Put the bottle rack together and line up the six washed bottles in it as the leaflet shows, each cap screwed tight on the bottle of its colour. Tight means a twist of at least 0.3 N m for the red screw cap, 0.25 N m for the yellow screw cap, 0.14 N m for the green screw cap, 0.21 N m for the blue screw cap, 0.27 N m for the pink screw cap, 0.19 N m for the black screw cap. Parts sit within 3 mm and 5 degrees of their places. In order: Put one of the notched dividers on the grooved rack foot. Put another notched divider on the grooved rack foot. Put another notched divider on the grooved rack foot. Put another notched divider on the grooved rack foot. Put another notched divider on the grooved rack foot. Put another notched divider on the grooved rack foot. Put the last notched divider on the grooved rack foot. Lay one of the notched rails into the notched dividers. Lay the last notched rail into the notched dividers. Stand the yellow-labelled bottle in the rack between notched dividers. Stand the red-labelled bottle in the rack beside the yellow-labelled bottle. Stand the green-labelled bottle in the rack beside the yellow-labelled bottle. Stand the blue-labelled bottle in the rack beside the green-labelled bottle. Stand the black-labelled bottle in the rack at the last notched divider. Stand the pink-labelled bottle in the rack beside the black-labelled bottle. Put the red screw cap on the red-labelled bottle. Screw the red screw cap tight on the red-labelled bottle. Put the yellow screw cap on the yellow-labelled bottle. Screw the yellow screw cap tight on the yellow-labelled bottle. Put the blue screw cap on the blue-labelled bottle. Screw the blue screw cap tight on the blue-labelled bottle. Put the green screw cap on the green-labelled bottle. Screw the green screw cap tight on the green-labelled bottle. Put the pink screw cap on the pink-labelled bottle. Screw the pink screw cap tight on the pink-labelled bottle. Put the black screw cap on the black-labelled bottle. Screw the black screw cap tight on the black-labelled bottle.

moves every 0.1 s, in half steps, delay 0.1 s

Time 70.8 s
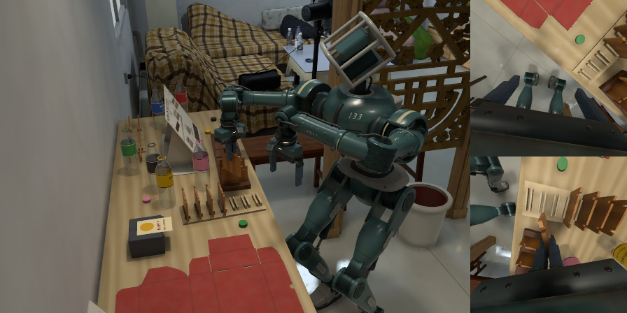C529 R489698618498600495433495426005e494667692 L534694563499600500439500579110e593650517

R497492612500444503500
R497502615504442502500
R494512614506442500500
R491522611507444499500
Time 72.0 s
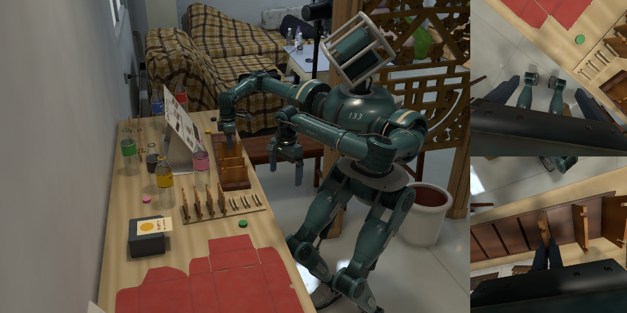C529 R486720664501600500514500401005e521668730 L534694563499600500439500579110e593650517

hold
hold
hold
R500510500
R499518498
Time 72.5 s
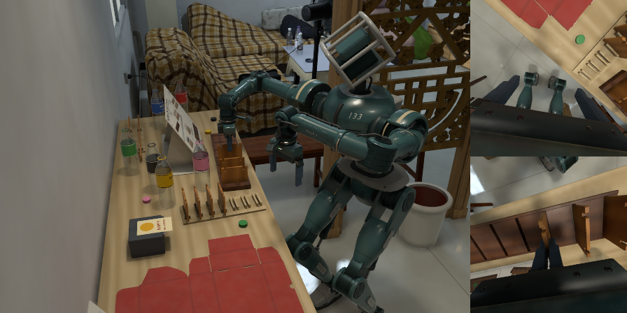C529 R486721664500600500514500401005e521668730 L534694563499600500439500579110e593650517

R500522500
R500520500
R500522500
R500524500
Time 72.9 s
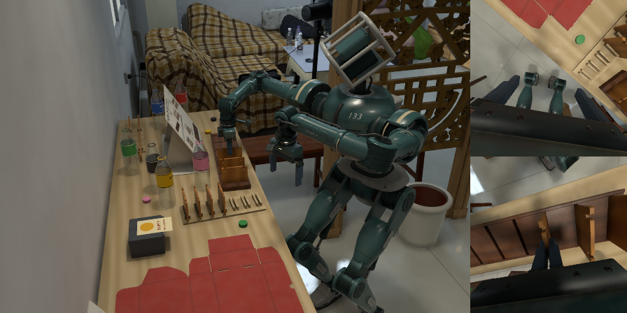C529 R486726664500600500514500401005e521668730 L534694563499600500439500579110e593650517

R500516500
hold
hold
R500504500500500500517
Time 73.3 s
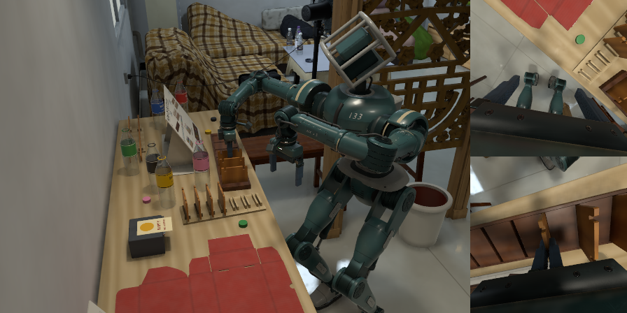C529 R486727664500600500514500401006e521668730 L534694563499600500439500579110e593650517

hold
hold
hold
R500496500
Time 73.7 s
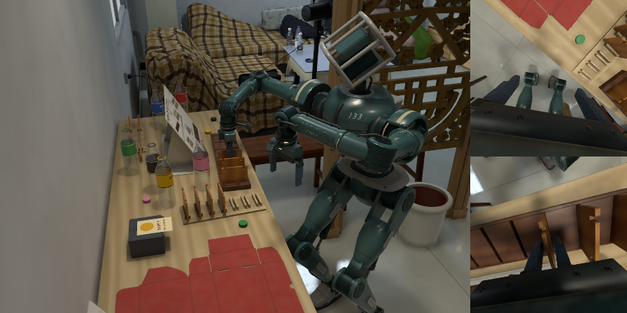C529 R486728664500600500514500401022e521668730 L534694563499600500439500579110e593650517

R500480500
R499460498
R500438497
R502424490500504500500
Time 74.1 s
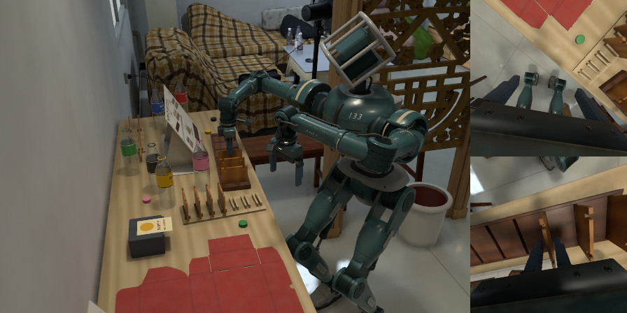C529 R486720664500600500514500401022e521668730 L534694563499600500439500579110e593650517

R507432462499522498500
R509448431499540498500
R509468407500552500500e428508427 Le498500501
R508480394502558499500e426506413
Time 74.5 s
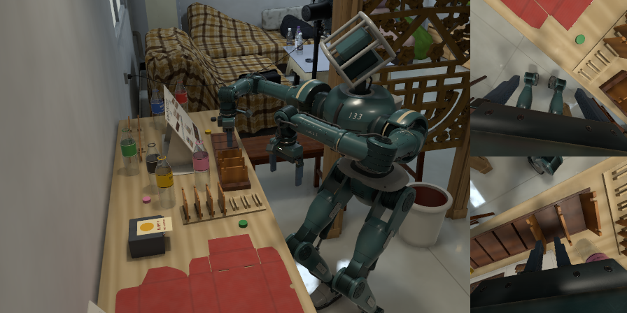C529 R488708648500600500484500401022e511669721 L534694563500600500439500579110e593650517

R500490391500562500500e430502405
R492496390500564500500e437502398
R480500392500564500500
R475502392500562500500
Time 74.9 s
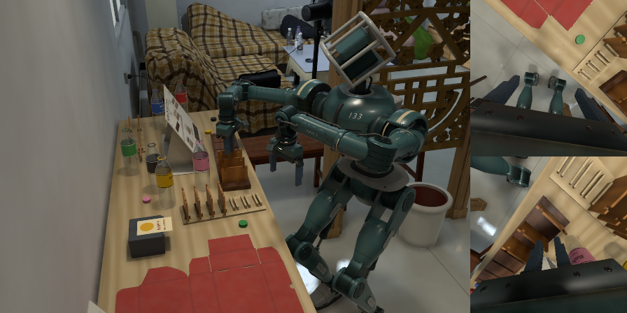C529 R486707628500600500446501416022e497670700 L534694563499600500439500579110e593650517

R473502393500562500500
R479498394498562501500
R483494393498562501500
R487494394498562501500
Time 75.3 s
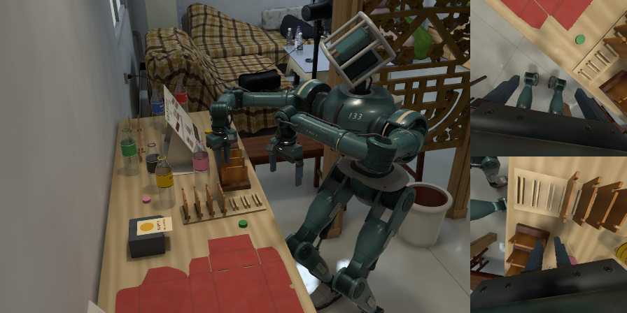C529 R481707605501600500415501447022e491670677 L534694563499600500439500579110e593650517

R489506406498554501500
R491524423498540501500
R495536454500522500500
R498538483500510500500
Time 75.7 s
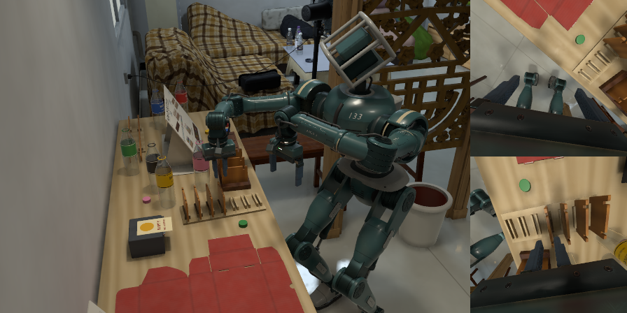C529 R479710589501600501403501475022e491670662 L534694562499600500439500579110e593650517

R499524498
hold
hold
R500516500498498501500
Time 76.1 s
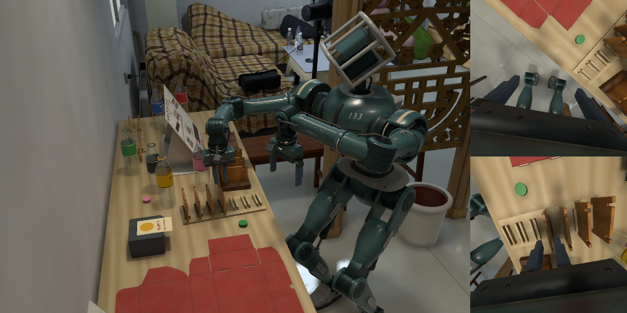C529 R479713589500600500403500476022e491672662 L534694563499600500439500579110e593650517

R499534498
R497550500
R497554500
R500550503
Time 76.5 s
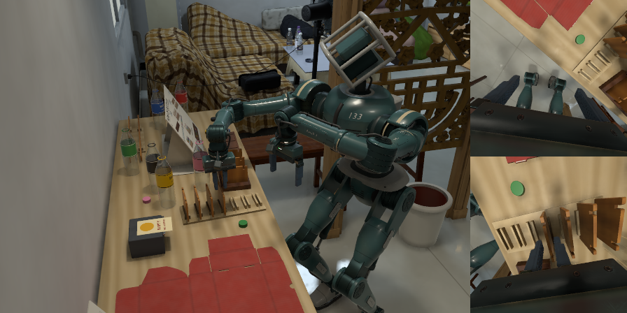C529 R479724589500600500403500475022e491676663 L534694563499600500439500579110e593650517

R500536500
R500520500
hold
hold
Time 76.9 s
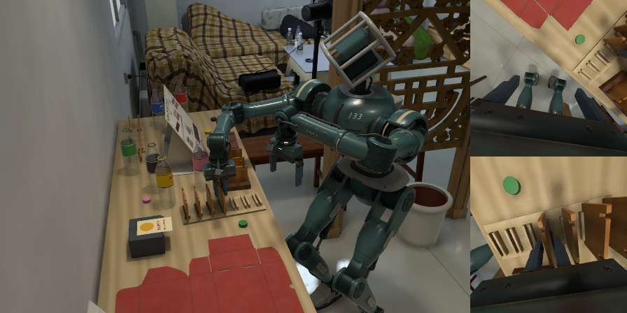C529 R479727589500600500403500475022e491678663 L534694563499600500439500579110e593650517

R500500500500500500478
hold
hold
hold
